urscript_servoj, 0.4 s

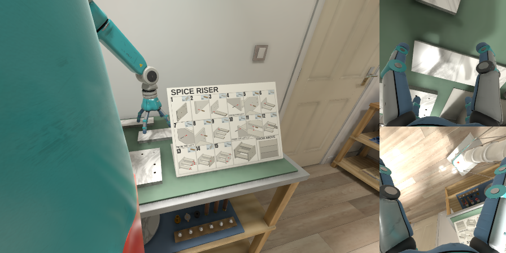R joints 75 54 -52 119 96 -104 -10, 377 -184 373, 0 0 -100, 0 100 0, 126, tips 0 -105 99, 104 0 100, 0 104 100, -104 0 100. L joints 37 93 -88 80 -69 40 30, 278 662 83, 0 0 -100, 72 69 0, 126, tips 0 80 119, 80 0 119, 0 -80 119, -80 0 119. Torso joints 622. Base. Head 59 30. Camera 122 78 401, 44 74 -50, 86 -51 0
servoj([1.3055, 0.9392, -0.9049, 2.0709, 1.6785, -1.8168, -0.1757]) # right
rq_move(0) # right
set_thumb([0.000, -0.105, 0.099]) # right
set_index([0.104, 0.000, 0.100]) # right
set_middle([0.000, 0.104, 0.100]) # right
set_ring([-0.104, 0.000, 0.100]) # right
servoj([0.6494, 1.6193, -1.5426, 1.3974, -1.2078, 0.6984, 0.5229]) # left
rq_move(0) # left
set_thumb([0.000, 0.080, 0.119]) # left
set_index([0.080, 0.000, 0.119]) # left
set_middle([0.000, -0.080, 0.119]) # left
set_ring([-0.080, 0.000, 0.119]) # left
set_torso([0.622])
set_base([0.000, 0.000, 0.0000])
set_head([1.0314, 0.5227])

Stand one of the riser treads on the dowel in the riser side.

set_thumb([0.000, -0.105, 0.100]) # right
set_index([0.105, 0.000, 0.099]) # right
set_middle([0.000, 0.105, 0.099]) # right
set_ring([-0.105, 0.000, 0.099]) # right
servoj([0.6913, 1.5012, -1.5069, 1.2883, -1.2594, 0.7651, 0.3021]) # left
set_middle([0.000, -0.081, 0.118]) # left
set_ring([-0.081, 0.000, 0.118]) # left
set_base([0.000, 0.000, -0.0001])
set_head([1.0300, 0.5227])
